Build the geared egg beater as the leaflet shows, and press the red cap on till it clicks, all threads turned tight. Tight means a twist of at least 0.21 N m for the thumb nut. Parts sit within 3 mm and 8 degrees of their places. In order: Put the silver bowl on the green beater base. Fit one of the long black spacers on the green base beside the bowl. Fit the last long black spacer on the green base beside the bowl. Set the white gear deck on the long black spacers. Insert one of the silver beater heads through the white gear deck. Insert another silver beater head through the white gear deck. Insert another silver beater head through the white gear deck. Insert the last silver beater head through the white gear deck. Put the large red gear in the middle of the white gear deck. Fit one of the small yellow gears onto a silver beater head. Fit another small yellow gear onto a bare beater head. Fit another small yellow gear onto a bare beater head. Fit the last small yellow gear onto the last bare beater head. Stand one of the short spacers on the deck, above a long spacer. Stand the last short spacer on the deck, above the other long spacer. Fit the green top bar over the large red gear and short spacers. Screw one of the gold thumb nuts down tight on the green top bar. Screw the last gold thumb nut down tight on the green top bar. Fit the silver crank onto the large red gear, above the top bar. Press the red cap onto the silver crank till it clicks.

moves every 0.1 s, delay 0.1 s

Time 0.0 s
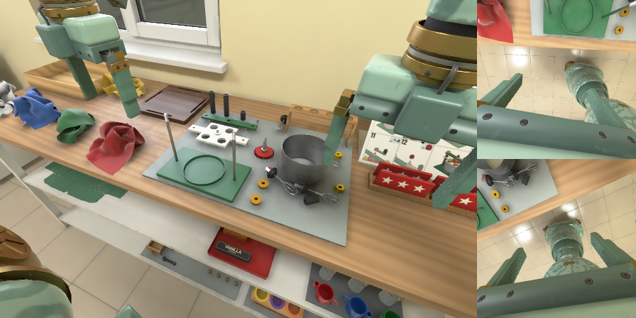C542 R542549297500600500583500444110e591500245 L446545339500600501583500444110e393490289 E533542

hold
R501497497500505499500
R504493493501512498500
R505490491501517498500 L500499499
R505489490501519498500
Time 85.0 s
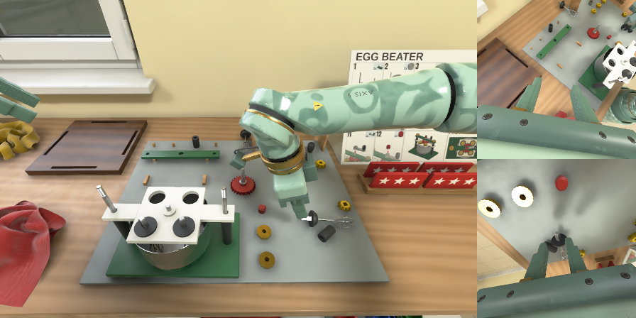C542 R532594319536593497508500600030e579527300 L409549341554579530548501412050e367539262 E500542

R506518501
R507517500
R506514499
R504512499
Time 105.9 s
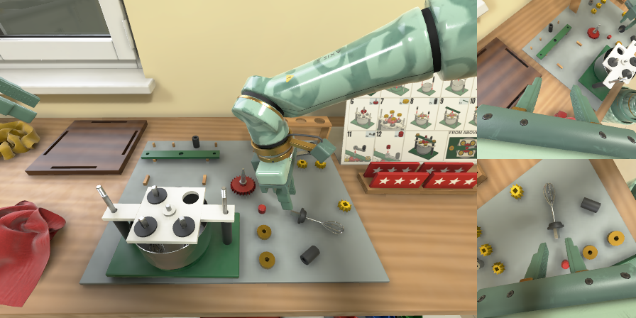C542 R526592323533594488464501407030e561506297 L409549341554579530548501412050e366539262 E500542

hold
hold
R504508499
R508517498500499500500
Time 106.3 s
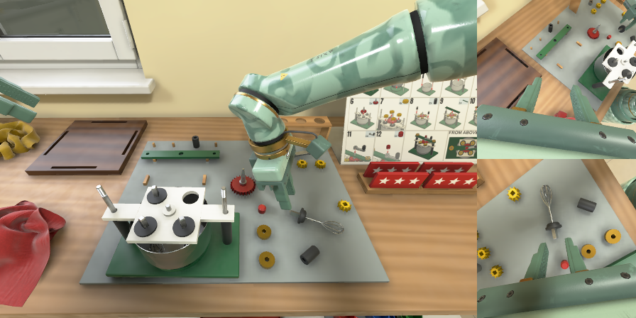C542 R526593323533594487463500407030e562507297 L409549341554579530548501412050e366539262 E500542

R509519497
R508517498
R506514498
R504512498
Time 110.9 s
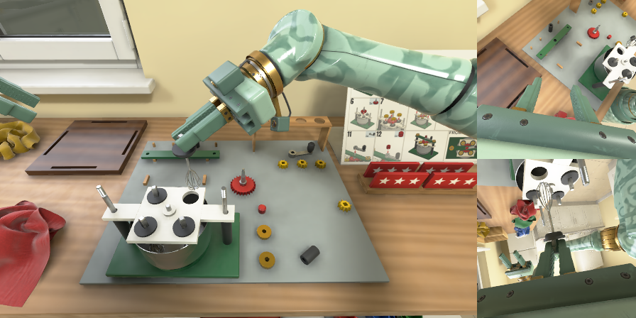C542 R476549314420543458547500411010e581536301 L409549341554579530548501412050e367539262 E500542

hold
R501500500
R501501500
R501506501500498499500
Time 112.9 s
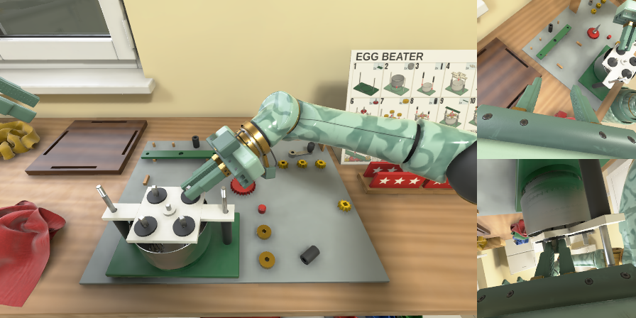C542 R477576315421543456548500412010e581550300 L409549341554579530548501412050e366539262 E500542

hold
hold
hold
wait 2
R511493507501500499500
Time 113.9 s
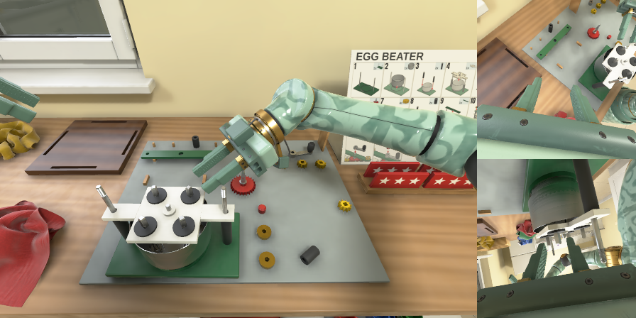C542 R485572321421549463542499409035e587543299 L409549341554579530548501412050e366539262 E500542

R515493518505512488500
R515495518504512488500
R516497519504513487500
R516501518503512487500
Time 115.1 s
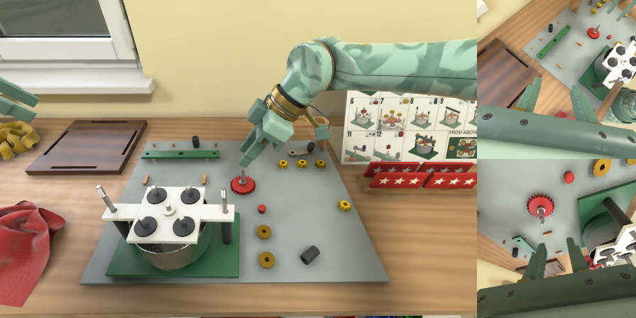C542 R504580342454589504487498401035e585520297 L409549341554579530548501412050e366539262 E500542

R511517510500512488500
R507511505500507492500
R503503501
hold
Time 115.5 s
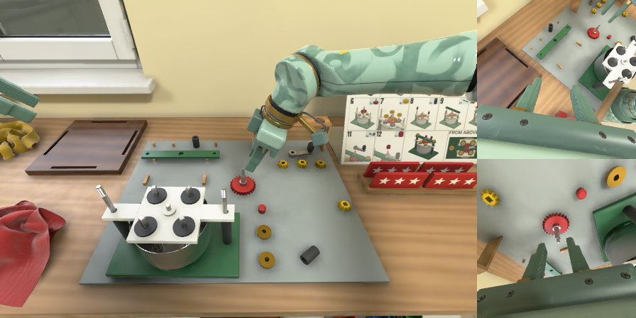C542 R508587345468594509474500404035e581518297 L409549341554579530548501412050e367539262 E500542

hold
R495509499
R491518499500500501500
R490521500
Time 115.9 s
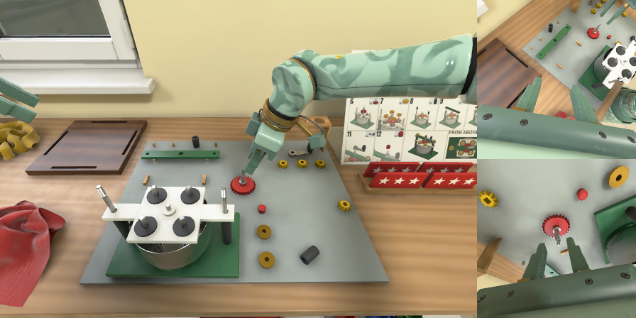C542 R506590345467594509474500404035e580520299 L409549341554579530548501412050e366539262 E500542

R492520501
R494517500
R495513500
R497510500
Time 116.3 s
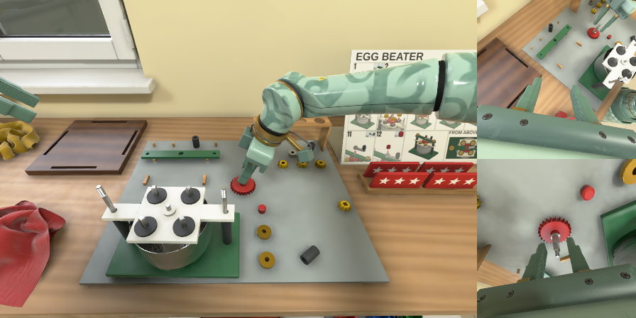C542 R503598346467594509474500404035e577525300 L409549341554579530548501412050e366539262 E500542

R498506500
R499503500
hold
hold
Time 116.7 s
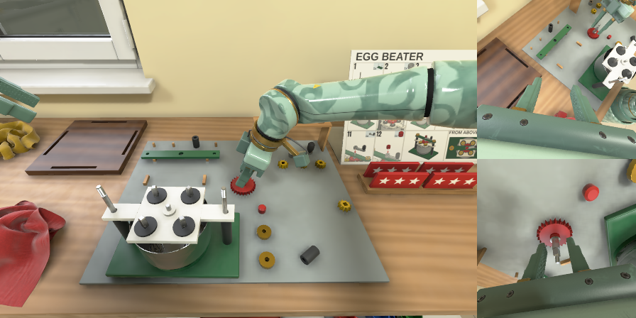C542 R502600346467594509474500403035e576526301 L409549341554579530548501412050e366539262 E500542

R500499499500500500466
hold
hold
hold
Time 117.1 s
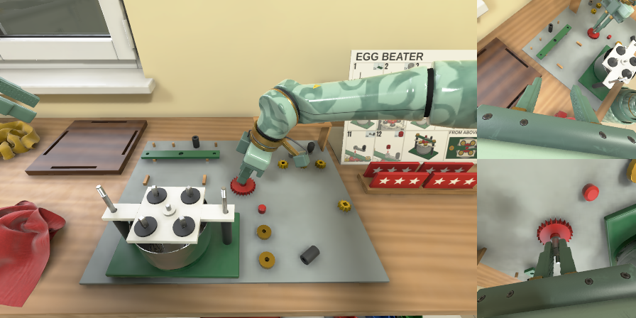C542 R502600346467594509474500403011e576526301 L409549341554579530548501412050e366539262 E500542

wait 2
R500490500
R500479499
R497469494500499500500
R493463488
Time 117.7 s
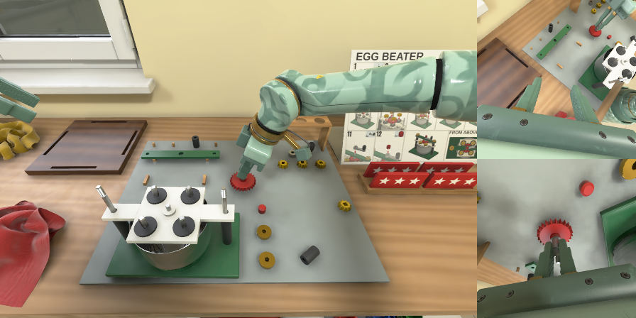C542 R502592345467594509474500403011e577521300 L409549341554579530548501412050e366539262 E500542

R489457483500498500500
R488453480
R487452478500498500500
R486454477499497500500e493471489
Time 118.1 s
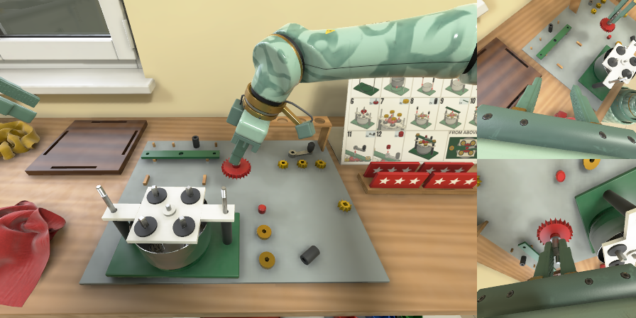C542 R497573337467594509476500403011e576510296 L409549341554579530548501412050e366539262 E500542

R483458473499497500500e491473489
R480464468500498500500
R476478462500498500500
R473490458500498500500
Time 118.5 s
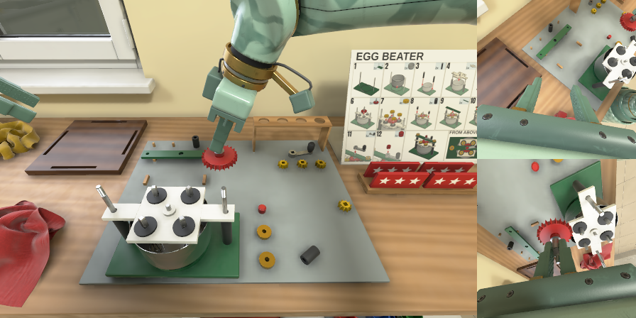C542 R488558324466594507480500402011e572500292 L409549341554579530548501412050e366539262 E500542

R472497456500498500500
R473500457500498500500
R478506463
R484511473500498501500
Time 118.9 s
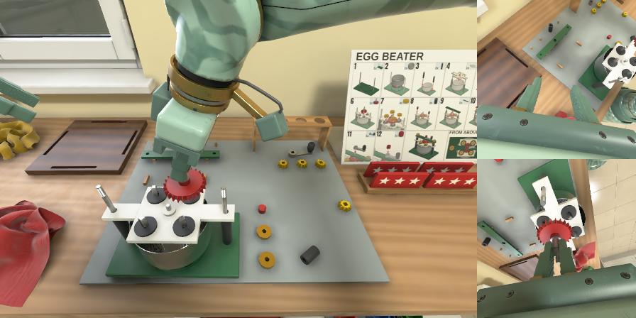C542 R476559306467594507482501402011e564496290 L409549341554579530548501412050e367539262 E500542

R492508486
R498503495499500500500
hold
R500499500500500500500
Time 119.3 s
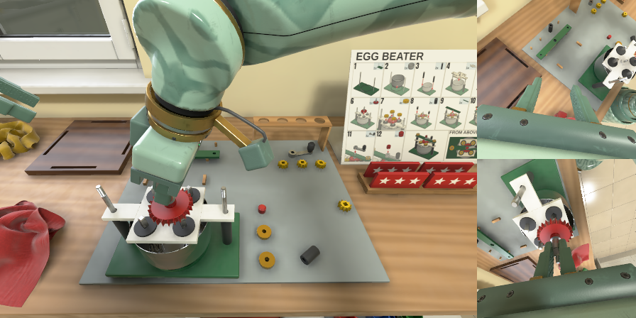C542 R473561303466594506483500401011e562496291 L409549341554579530548501412050e366539262 E500542

hold
hold
R496502505500499500500
R492505511500499501500
R490506513500499501500
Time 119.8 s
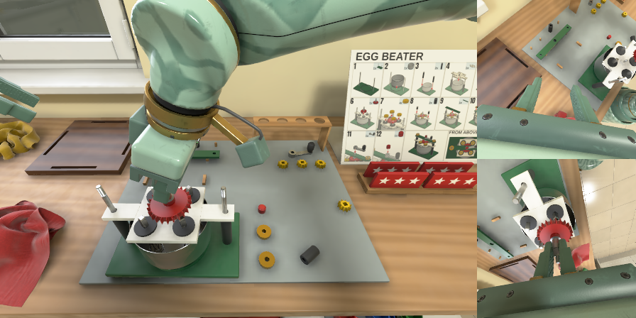C542 R472562305466594505484500401011e561498292 L409549341554579530548501412050e366539262 E500542

R491505512501499501500
R495506507
R498507503
R500510501
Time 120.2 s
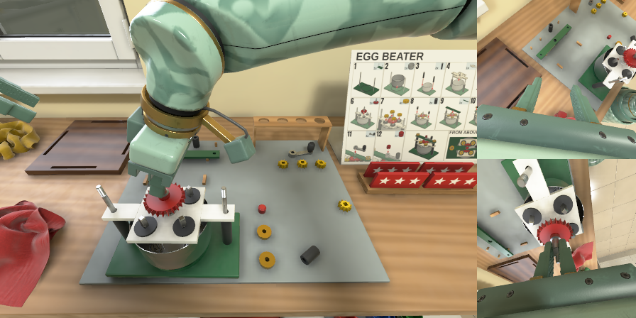C542 R469565309465594505485500401011e558501294 L409549341554579530548501412050e366539262 E500542

R500513499
R500512499500499500500
R500509499
hold
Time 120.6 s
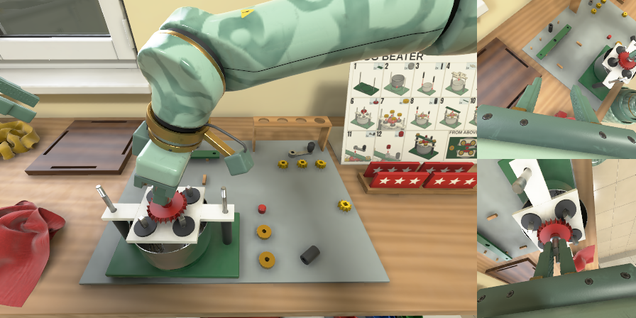C542 R469570309465594505486500401011e558503295 L409549341554579530548501412050e366539262 E500542

hold
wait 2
R501500500500500500513
hold
hold
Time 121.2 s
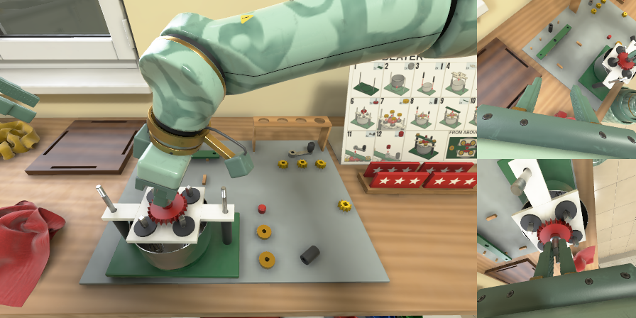C542 R469570309465594505486500401023e558503295 L409549341554579530548501412050e366539262 E500542

R500500499
hold
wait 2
R505486499
R511474500500501500515
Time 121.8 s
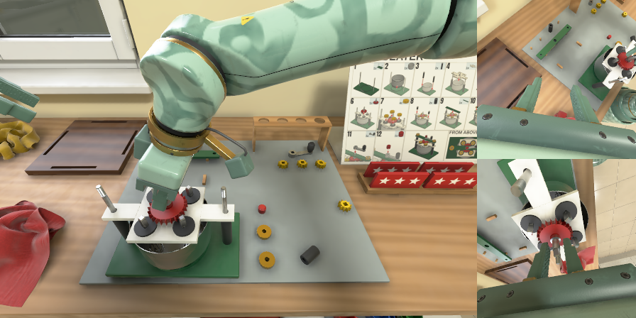C542 R469570309465594505486500401024e559502295 L409549341554579530548501412050e367539262 E500542

R520476506499504499500
R526489513499508497500
R532504523499513496500e517494495
R536515529498516495500
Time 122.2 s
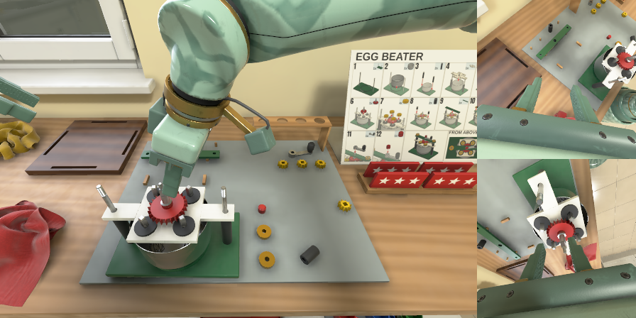C542 R479563313468594507477500403039e566498292 L409549341554579530548501412050e366539262 E500542

R538520531498517495500
R538521531498517494500
R538521531498517494500
R538521531498517495500
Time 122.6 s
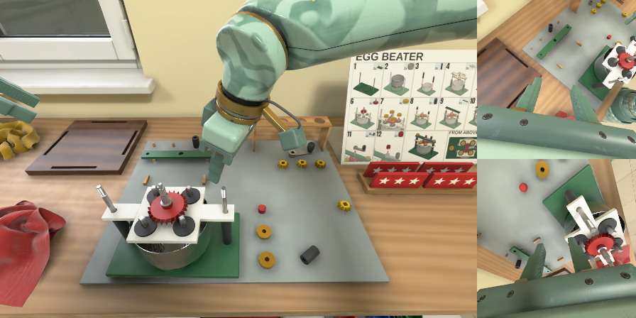C542 R495572326478597511453499412039e572501293 L409549341554579530548501412050e366539262 E500542

R538520530497517495500
R538520530497517495500
R537521530497517495500
R537520530497517496500
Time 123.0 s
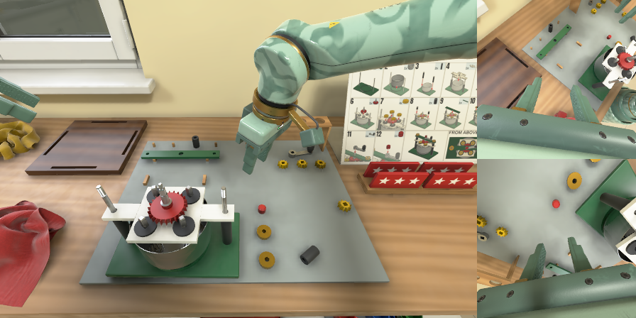C542 R512581339487599510432499427039e576507294 L409549341554579530548501412050e366539262 E500542

R537520530496517496500
R537520529496517496500
R537520529496517496500
R536520530496517496500
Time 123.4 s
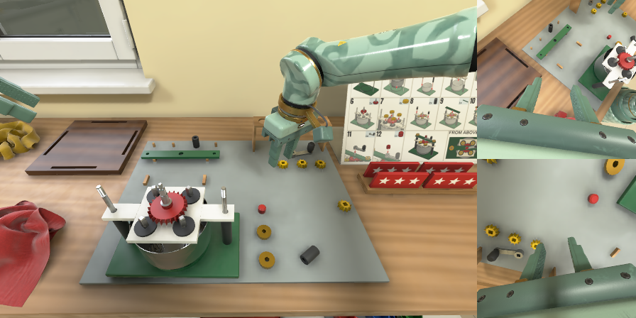C542 R529590352495600506415498447039e577514298 L409549341554579530548501412050e366539262 E500542

R536520530496516497500e495528510
R534519527496515497500
R521512516498510498500
R506503505
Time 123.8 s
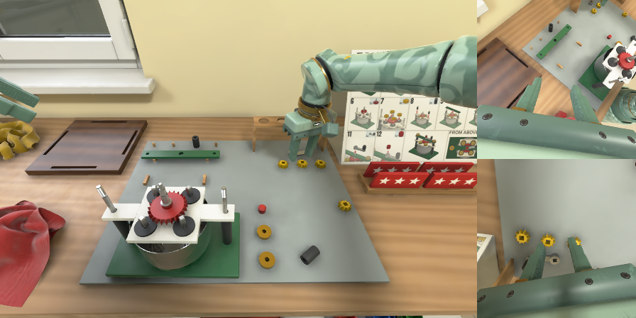C542 R544599364499600499405499468039e574524301 L409549341554579530548501412050e366539261 E500542

hold
hold
R500500500
hold
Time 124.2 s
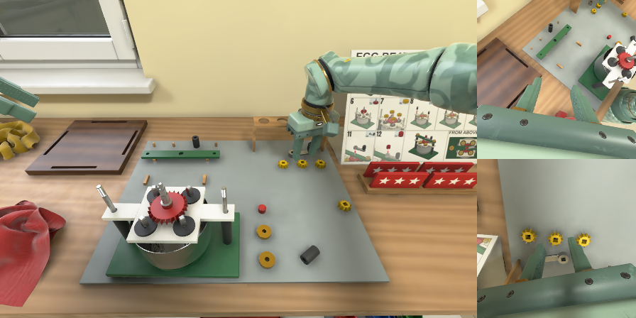C542 R545599364500600500405500469039e574524301 L409549341554579530548501412050e366539262 E500542

hold
R500500500
hold
hold
hold
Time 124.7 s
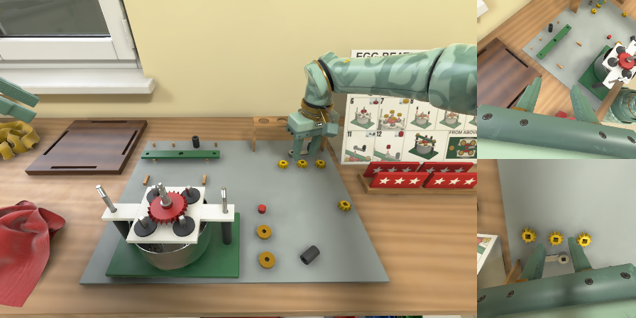C542 R545599364500600500405500469039e574525301 L409549341554579530548501412050e366539262 E500542

R500507498500505500500
R500514497500508500500e504512502
R500515498500506500500e505514501
R500511499
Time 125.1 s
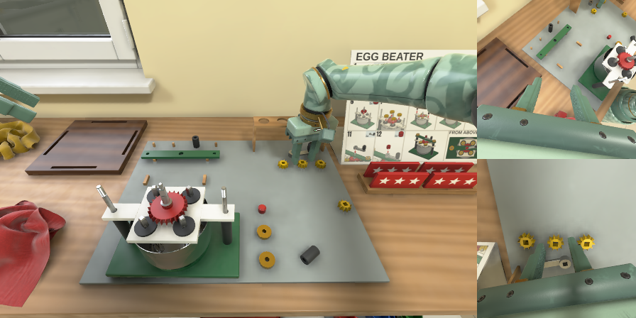C542 R545604364500600500403500477039e575529302 L409549341554579530548501412050e366539262 E500542

R500508499
R500505499
R500502500
hold
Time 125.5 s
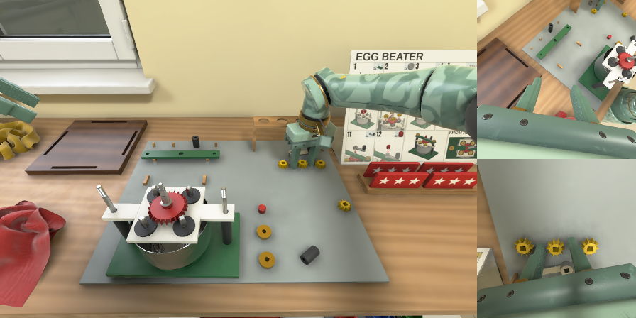C542 R545607364500600500403500477039e575530302 L409549341554579530548501412050e366539262 E500542

hold
R500499499500500500461
hold
hold
hold
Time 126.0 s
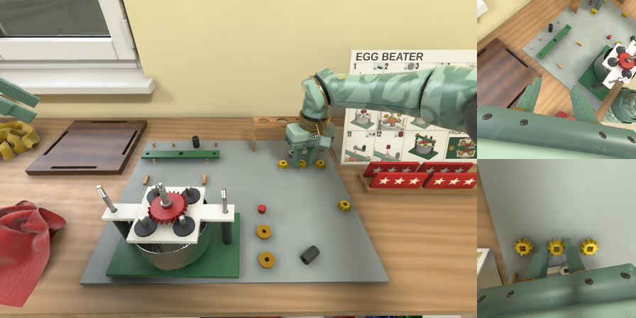C542 R545607364500600500403500477027e575530302 L409549341554579530548501412050e366539262 E500542

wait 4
R500499499
hold
hold
hold
R500490499
R498481498
R490477491500503500500
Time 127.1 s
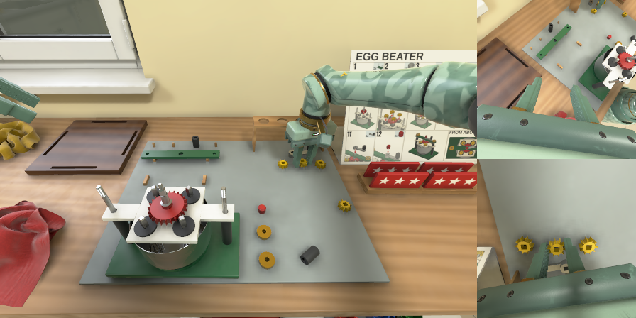C542 R544603363500600500403500477027e576528301 L409549341554579530548501412050e366539262 E500542

R479478482500505500500
R470478476500506499500
R465479472499508500500
R464480471499509500500
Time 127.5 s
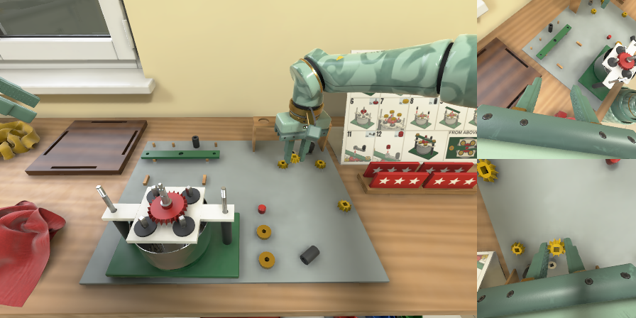C542 R532593354500600500401500487027e575519300 L409549341554579530548501412050e367539262 E500542

R464480470500508500500
R463479470500508500500
R463480471499508500500
R463480471499508500500
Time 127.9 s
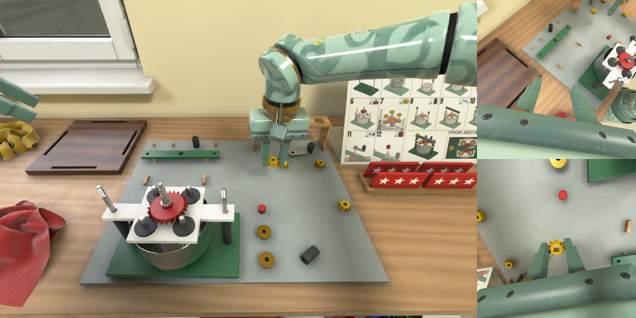C542 R516585342501600500400501499027e570512298 L409549341554579530548501412050e366539262 E500542

R463480471500508500500
R463480470500509500500
R464480470499509500500
R464480471499508501500
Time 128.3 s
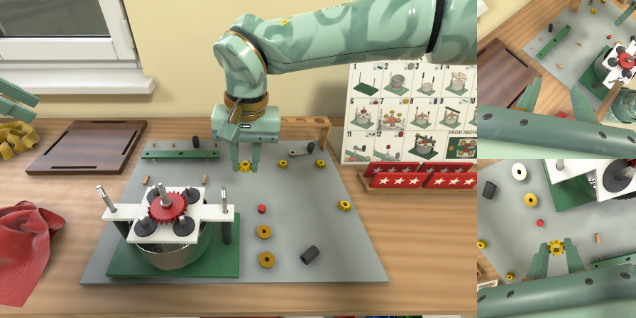C542 R499576330501600500401501512027e561506296 L409549341554579530548501412050e366539262 E500542

R463480471500508501500
R463480470500508500500
R464482471500508500500
R470491476500507500500
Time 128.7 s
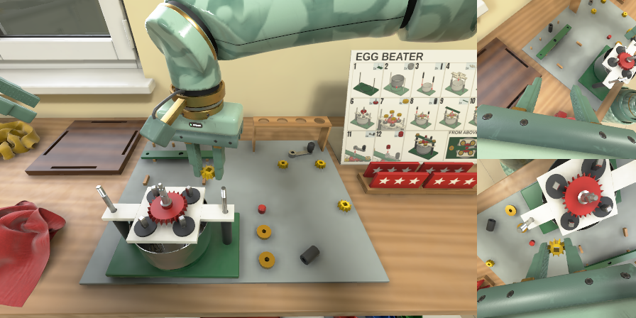C542 R483568318501600500403501524027e550501293 L409549341554579530548501412050e367539262 E500542

R477499482500505500500e480498495
R487501490e489498496
R496500496500501501500
hold
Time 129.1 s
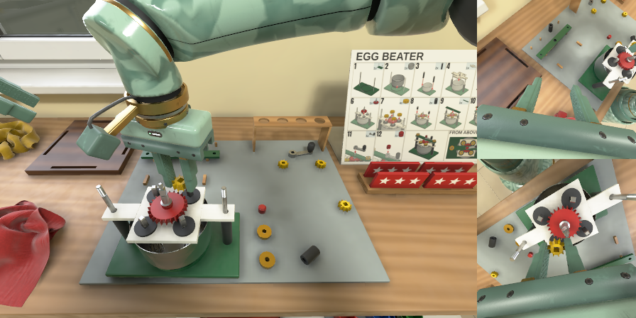C542 R476567313500600500404500529027e544500292 L409549341554579530548501412050e367539262 E500542

R501500500
hold
hold
R502504505
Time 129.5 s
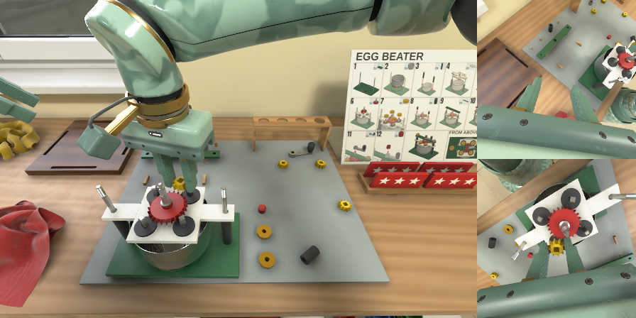C542 R476568313500600500404500529027e544500292 L409549341554579530548501412050e367539262 E500542

R504509509500499500500
R504510508
R502508504501500500500
R501506501501503500500
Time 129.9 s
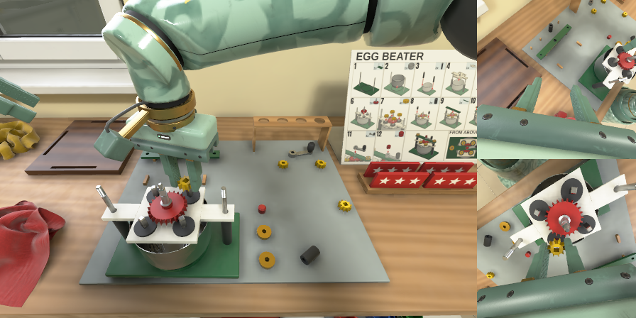C542 R478572316500600500404500529027e544502293 L409549341554579530548500412050e366539262 E500542

R501505499500507500500
R500504499500513500500
R500503499500517500500
R500502499500518500500
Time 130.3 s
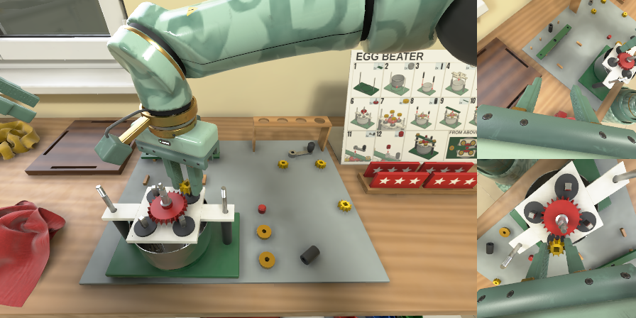C542 R478574316500600501411500545027e544503294 L409549341554579530548501412050e366539262 E500542

R501501499500518500500
R501501499500518500500
R500502500500517500500
R500504500500512500500
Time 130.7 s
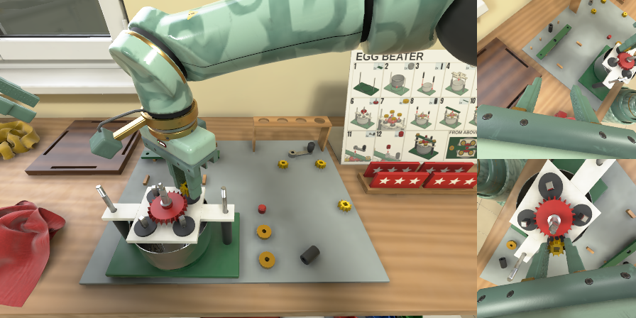C542 R478574316500600500426500567027e544503294 L409549341554579530548501412050e366539262 E500542

R500505500500507500500
R501506499
R500506499501501500500
R500504500
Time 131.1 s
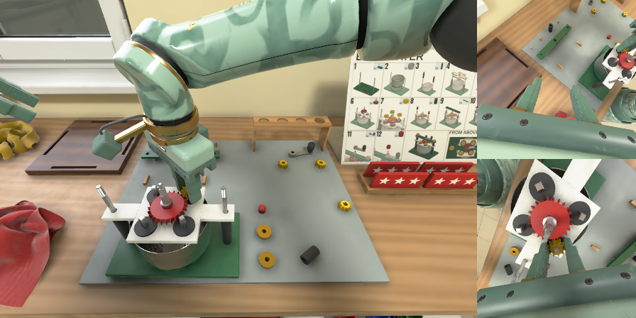C542 R478577316500600501431499572027e544504294 L409549341554579530548501412050e366539262 E500542

R500501500500500500500
hold
hold
hold
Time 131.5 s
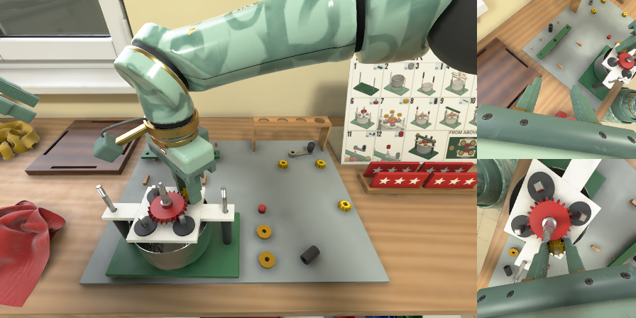C542 R478578316500600501431500572027e544504294 L409549341554579530548501412050e366539262 E500542

R500500499500500500513
hold
hold
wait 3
R508490507501496500510
